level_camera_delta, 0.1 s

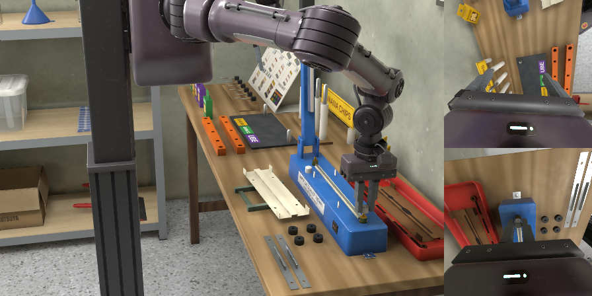R 312 623 1161, 0 100 0, -98 0 -19, 17. L 174 446 1744, 21 98 -7, -97 22 7, 110. Base. Camera 726, 0 38 92, 100 1 0

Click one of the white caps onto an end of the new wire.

R500506500501500500483 L500500500 B500500500
